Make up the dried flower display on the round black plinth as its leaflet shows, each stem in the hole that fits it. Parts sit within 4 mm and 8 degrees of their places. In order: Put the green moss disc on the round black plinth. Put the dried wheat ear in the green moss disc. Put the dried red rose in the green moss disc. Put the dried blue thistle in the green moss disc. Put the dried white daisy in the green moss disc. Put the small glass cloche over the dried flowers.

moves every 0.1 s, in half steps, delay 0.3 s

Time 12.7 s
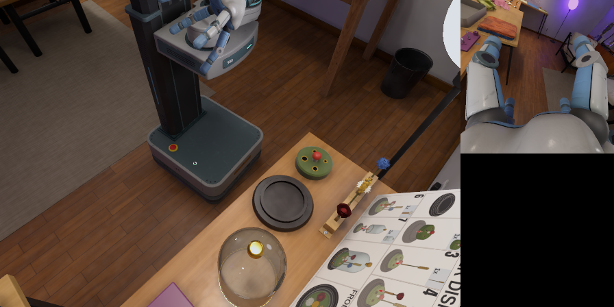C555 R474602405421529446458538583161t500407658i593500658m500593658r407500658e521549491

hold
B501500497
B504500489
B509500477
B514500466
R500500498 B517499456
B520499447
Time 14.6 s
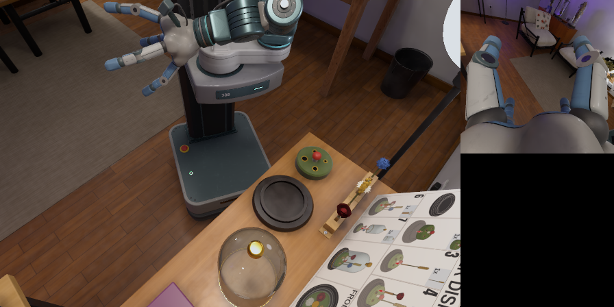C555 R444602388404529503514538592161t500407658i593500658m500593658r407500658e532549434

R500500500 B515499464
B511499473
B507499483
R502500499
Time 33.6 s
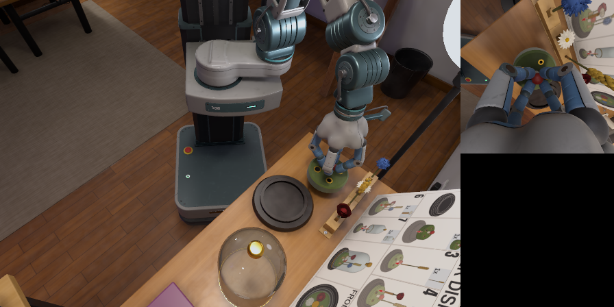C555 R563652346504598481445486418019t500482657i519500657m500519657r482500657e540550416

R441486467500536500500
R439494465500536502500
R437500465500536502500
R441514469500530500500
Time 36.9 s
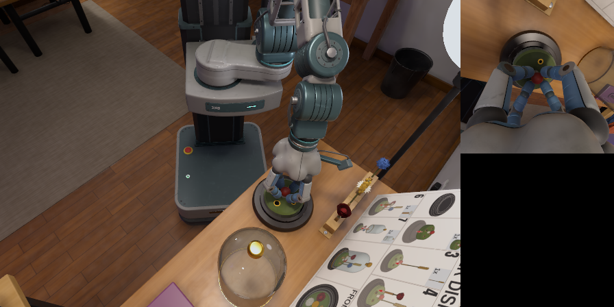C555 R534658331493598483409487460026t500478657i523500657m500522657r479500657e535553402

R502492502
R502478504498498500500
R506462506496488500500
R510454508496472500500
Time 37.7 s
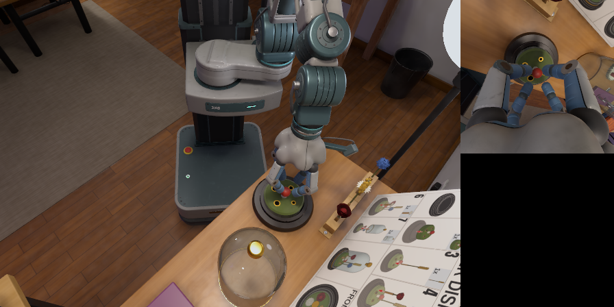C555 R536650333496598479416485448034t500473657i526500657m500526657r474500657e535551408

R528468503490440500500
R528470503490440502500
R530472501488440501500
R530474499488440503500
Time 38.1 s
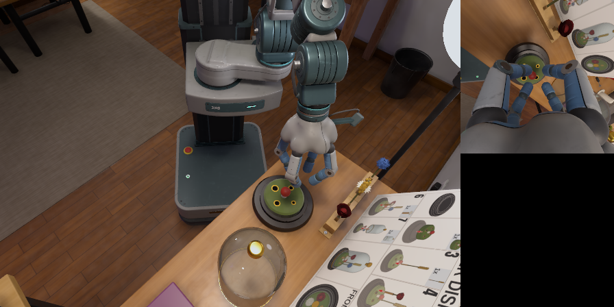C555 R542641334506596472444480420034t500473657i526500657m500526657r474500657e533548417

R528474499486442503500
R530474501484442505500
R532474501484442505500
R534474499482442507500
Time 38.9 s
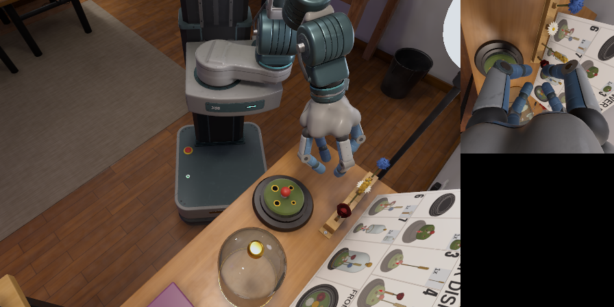C555 R556630334527590466525460412034t500473657i527500657m500526657r474500657e532548423

R536488496486468505500
R528496495490480504500
R520500495494488502500
R512500497
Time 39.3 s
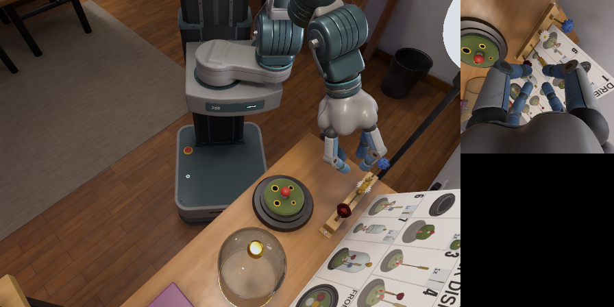C555 R565625333534587465556451433034t500473657i527500657m500526657r474500657e532548423

hold
hold
R500500500
hold
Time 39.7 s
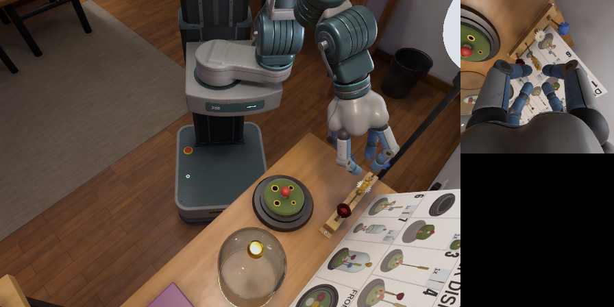C555 R569625332535587464561450439034t500473657i527500657m500526657r474500657e533548422

hold
R508520492
R517542483
R521552479e514510463
R519548481
R514536489
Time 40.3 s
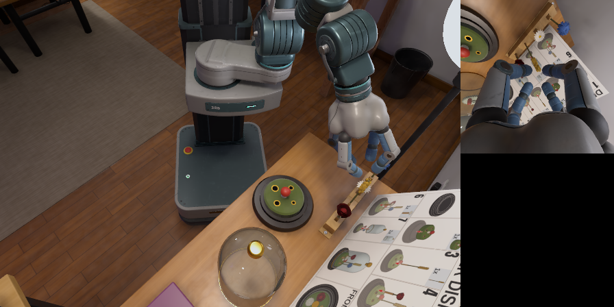C555 R570628331535586464561450439034t500473657i527500657m500526657r474500657e533548421

R510526488
R506516492
R504508498
R500502498
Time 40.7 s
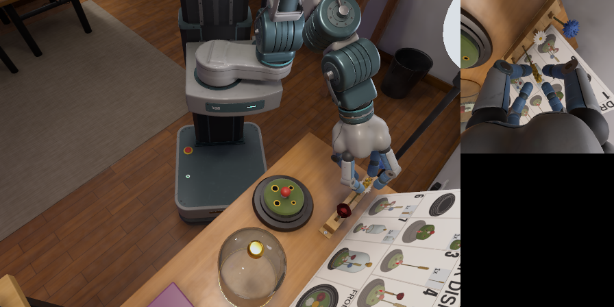C555 R574637327535587465561450439034t500473657i527500657m500526657r474500657e535549413

hold
hold
R500500500i497500500r503500500
hold
hold
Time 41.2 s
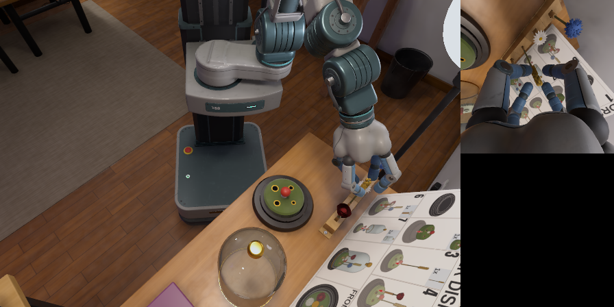C555 R575639326535586464561450439034t500473657i527500657m500526657r474500657e535550411

Ri497500500r503500500
Ri497500500r503500500
Ri497500500r504500500
Ri496500500r504500500
Ri496500499r505500499
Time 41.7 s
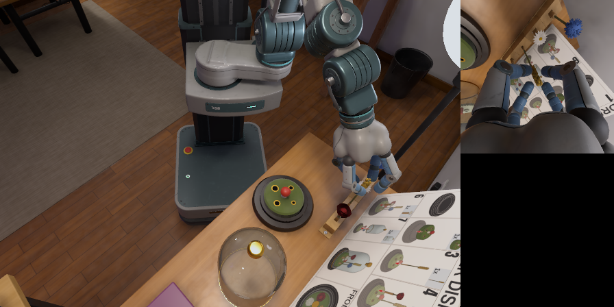C555 R575639326535586464561450439034t500473657i523500657m500526657r478500657e535550411

Ri495500499r505500499
Ri495500499r506500498
Ri495500499r505500498
Ri495500498r506500498
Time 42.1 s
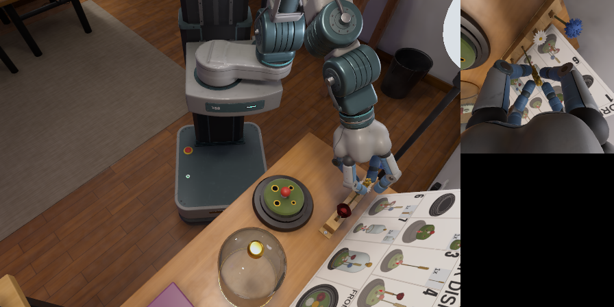C555 R575639326535586464561450439034t500473657i519500657m500526657r482500657e535550411

Ri494500498
R500490500
R500474500
R500462500
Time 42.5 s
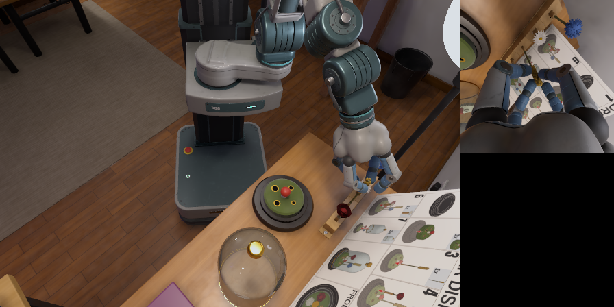C555 R575639326535586464561450439034t500473657i516500657m500526657r486500656e535550411

R498458500
R492452500
R480446499
R454444498
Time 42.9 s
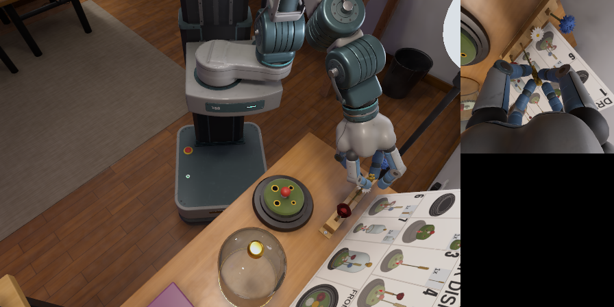C555 R575633326535586464561450439034t500473657i515500657m500526657r486500656e535549413

R424446499
R402460498
R390480499500498500500
R394506498
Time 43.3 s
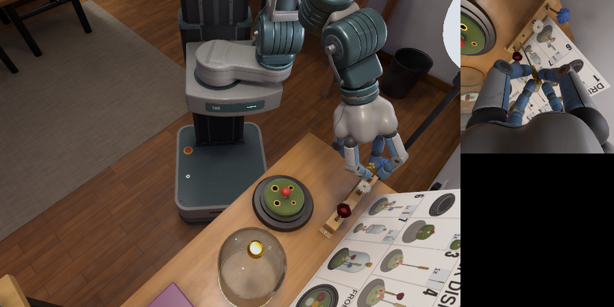C555 R568622326535586464561450439034t500473657i515500657m500526657r486500656e533548417

R408526498
R434534499
R464532500
R486524499
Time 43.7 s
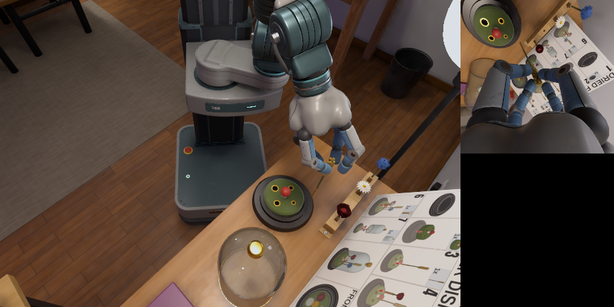C555 R546619326535586464561449439034t500473657i515500657m500526657r486500656e530548418

R496516500
hold
R500502500
hold
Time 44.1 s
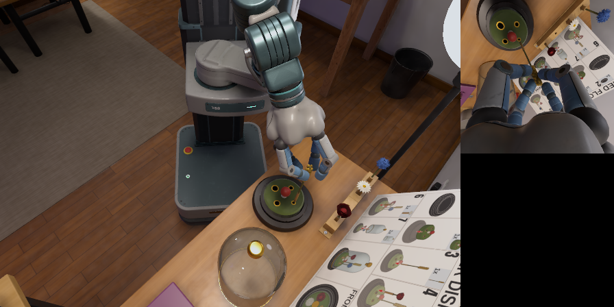C555 R539625326536586464561449439034t500473657i515500657m500526657r486500656e529548414

hold
R500504502
R500508502
R500510502
R500510502
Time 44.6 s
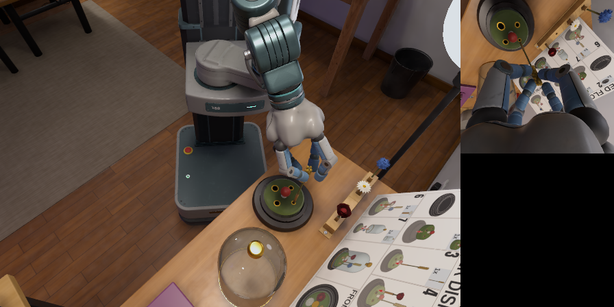C555 R539626326535586464562450439034t500473657i515500657m500526657r486500656e529548414

R500512502
R500516500
R500518500
R502522500
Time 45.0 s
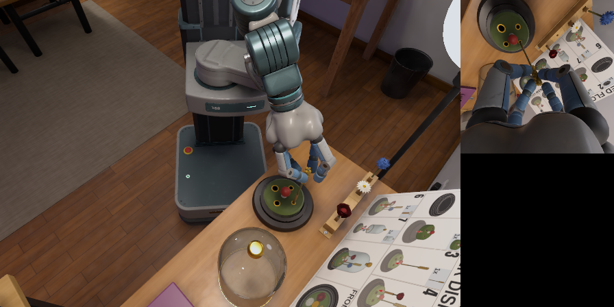C555 R539628327536586464561450439034t500473657i515500657m500526657r486500656e529548414

R504520500502500502500
R506516500
R504510498500500502500
R502506500500500502500
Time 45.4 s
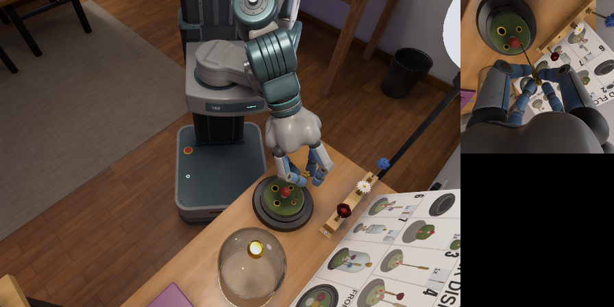C555 R540632327535586464562450439034t500473657i515500657m500526657r486500656e528548413

R500504500
hold
hold
R500500500t500496500i503500500m500504500r497500500
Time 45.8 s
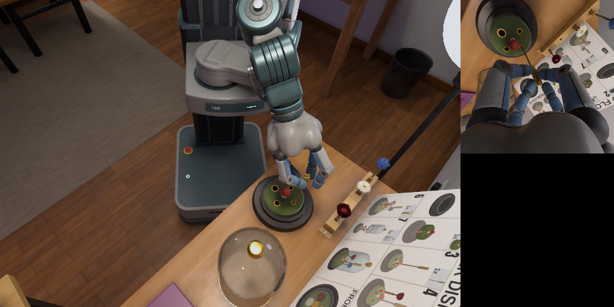C555 R540634327534587465562451439034t500473657i515500657m500526657r486500656e528548412

hold
Ri503500500r497500500
Ri503500500r497500500
Ri503500500r497500500
Ri503500500r497500500
Ri503500500r497500500
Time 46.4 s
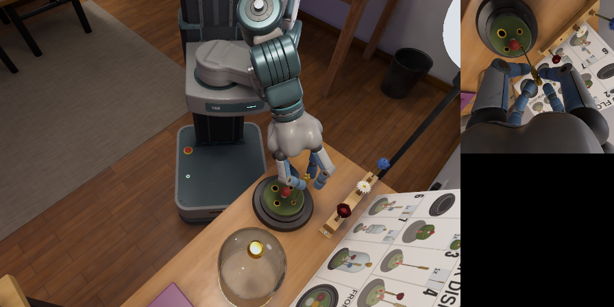C555 R540634327534587465562451439042t500470657i518500657m500530658r483500656e528548412

Ri503500500r497500500
Ri503500500r497500500
Ri503500500r496500500
Ri504500500r496500500
Ri504500500r496500500
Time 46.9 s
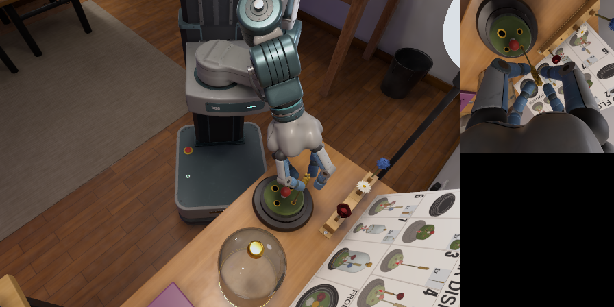C555 R540634327534587465562451439042t500469657i522500657m500530658r479500656e528548412

Ri504500500r495500501
R498492502i505500500r495500501
R496476504r496500501
R496456506502500502500
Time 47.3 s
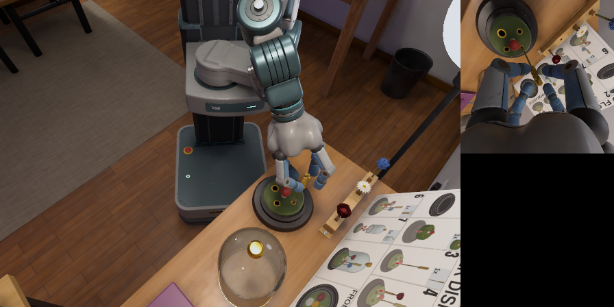C555 R540634327534587465562451439042t500469657i526500657m500530658r474500656e528548412

R500440506504500504500
R512438503506500504500
R526448495508500504500
R543472488508500506500
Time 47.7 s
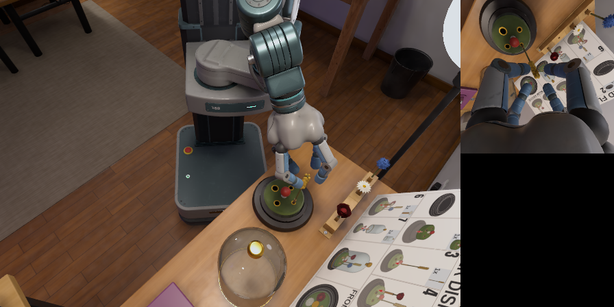C555 R540628328533588466563452438042t500469657i531500657m500530658r470500657e529548414

R557502480510500508500
R565534477512500510500
R565562475511500512500
R557574478510500510500e526516449
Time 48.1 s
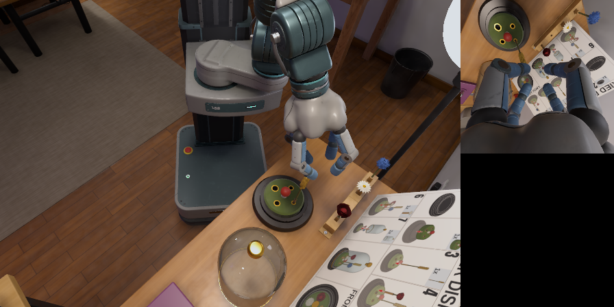C555 R546619326529591470565459436042t500469657i531500657m500530658r470500657e529548415

R547570484508500508500
R530556489504500506500
R516540493502500504500
R508524496
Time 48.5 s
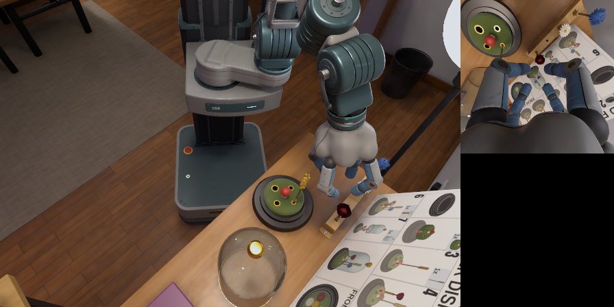C555 R559632322522595479567470433042t500469657i531500657m500530658r470500658e532550405

R504512498
R502506498
hold
hold
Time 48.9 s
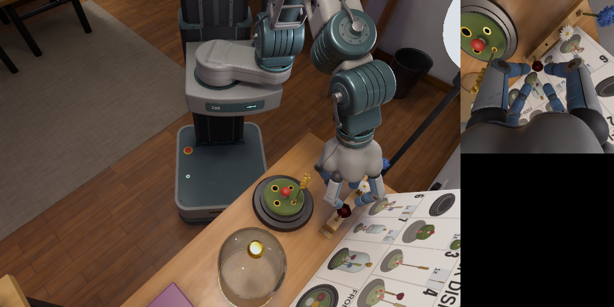C555 R562639320519596481568473432042t500469657i531500657m500530658r470500658e535552399

hold
hold
R504522496
R508546490
R510558488
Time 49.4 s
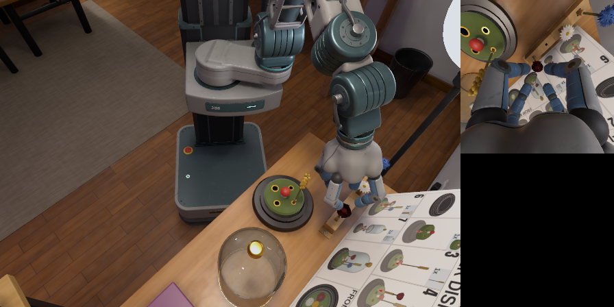C555 R563640320519596480568472432042t500469657i531500657m500530658r470500658e536552399

R510554490
R508540492
R506528494
R502516496
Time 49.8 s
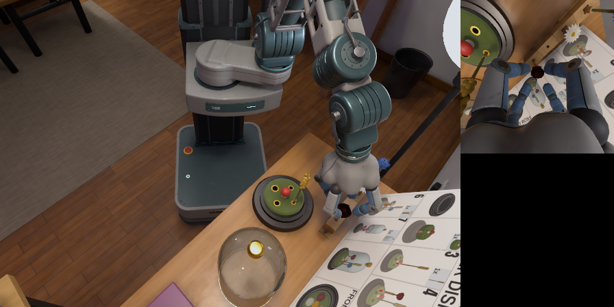C555 R564649318519596481568473432042t500469657i531500657m500530658r470500658e537554395

R502508498
hold
R500502500
hold
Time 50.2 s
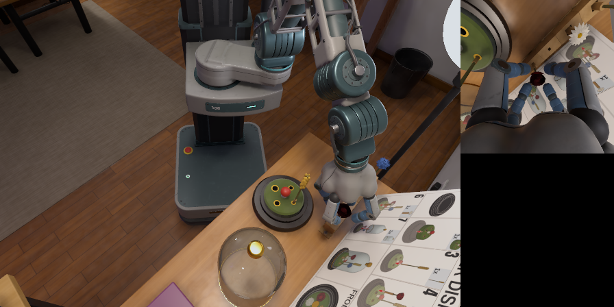C555 R565654317519596480568472432042t500469657i531500657m500530658r470500658e538556391

hold
hold
Ri497500501r503500501
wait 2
Ri497500500r503500500
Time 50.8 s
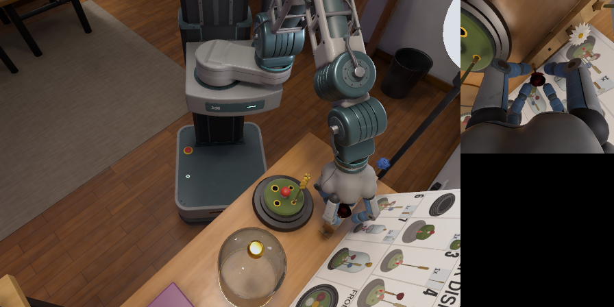C555 R565655317519596480568472432042t500469657i531500657m500530658r470500658e538556390

Ri497500500r504500500
Ri497500501r504500500
Ri497500500r505500499
Ri496500500r505500499
Ri495500499r506500498
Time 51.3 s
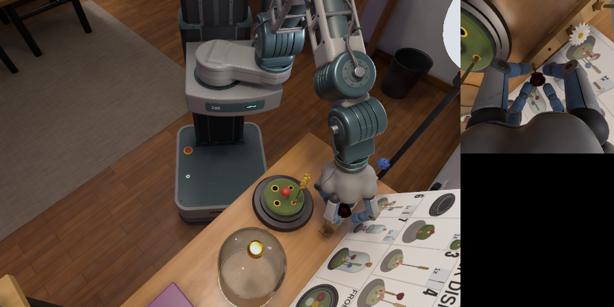C555 R565655317519596480568472432042t500469657i527500658m500530658r474500658e538556390

hold
hold
R500482500i496500499
R500466500
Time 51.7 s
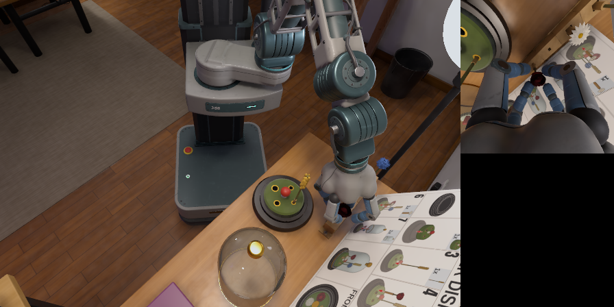C555 R565655317519596480568472432042t500469657i525500659m500530658r477500658e538556390

R500458500
R498460502
R496452508
R491446522
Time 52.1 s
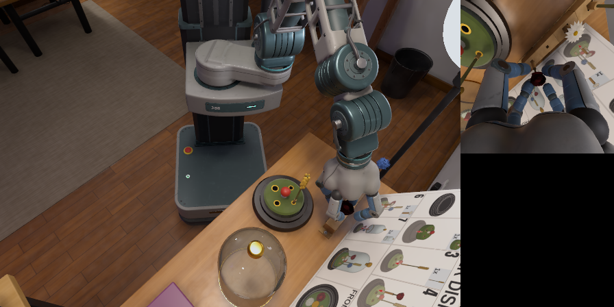C555 R566650317520596480568472432042t500469657i525500659m500530658r477500658e537555392

R480440545
R469442569
R456448582
R448460584
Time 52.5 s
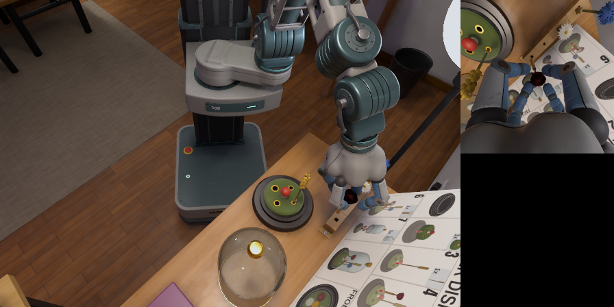C555 R564640320519596480568472432042t500469657i525500659m500530658r478500658e536553397

R443476576
R439494561
R441514532
R444532504
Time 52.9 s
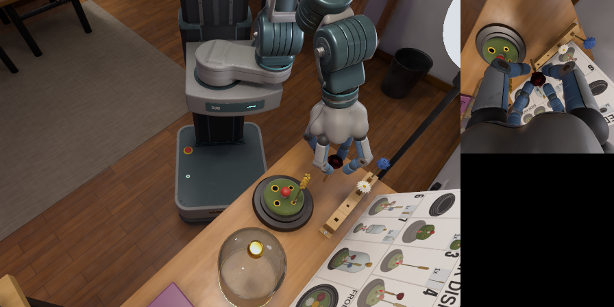C555 R555630337520596479568471432042t500469657i525500659m500530658r478500658e533548416

R453544480
R463548468
R477540471
R489528480
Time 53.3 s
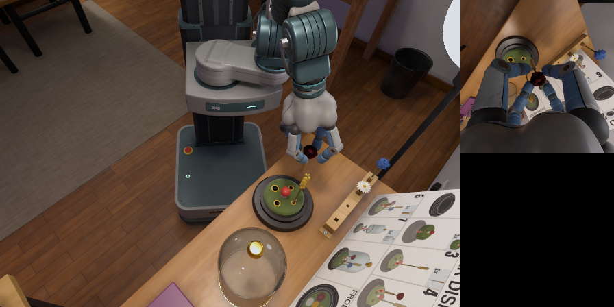C555 R543633342520596480568472432042t500469657i525500659m500530658r478500658e532548423

R496514492
R500508498
R502504500
hold
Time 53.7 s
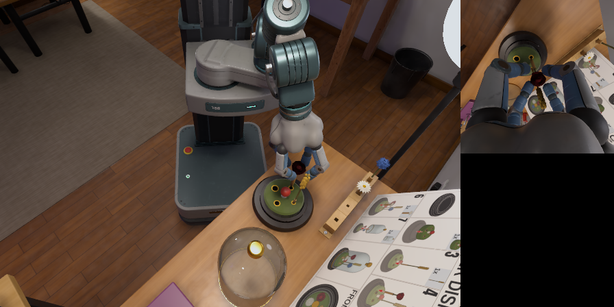C555 R539641337520596481568472432042t500469657i525500659m500530658r478500658e530548414

hold
hold
R498504500502500498500
R498508498504500496500
R498510498506500494500
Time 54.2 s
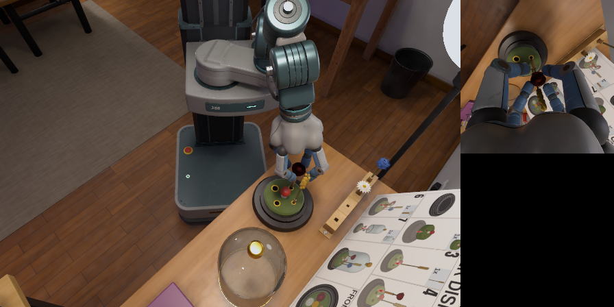C555 R539642337519596480568472432042t500469657i525500659m500530658r478500658e530548414

R498510498
R498512500502500498500
R500516500
R502520500
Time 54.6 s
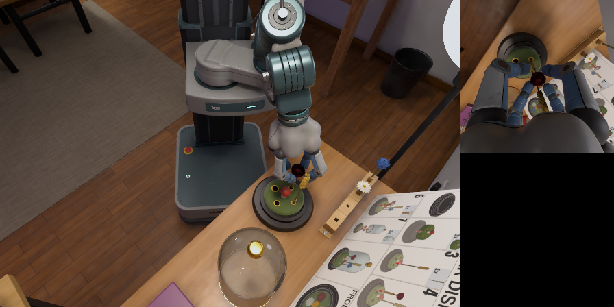C555 R539643337522596483567473431042t500469657i525500659m500530658r478500658e529548411

R502522500
R502520500
R502516500500500502500
R502510500
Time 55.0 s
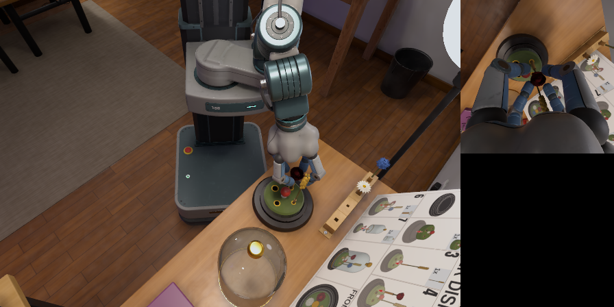C555 R539647336523596484567473431042t500469657i525500659m500530658r478500658e529548409

R502506502
R500504500
hold
hold
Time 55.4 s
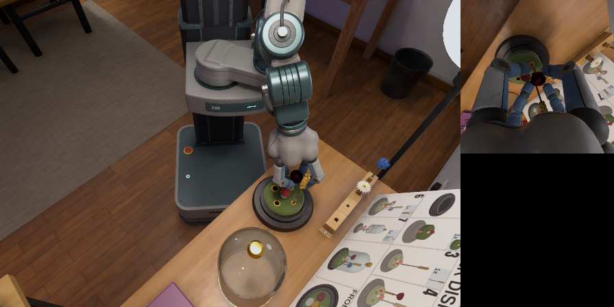C555 R540650336522596484568473431042t500469657i525500659m500530658r478500658e529549407

hold
Ri504500500r497500500
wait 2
Rr497500499
Ri501500499r497500499
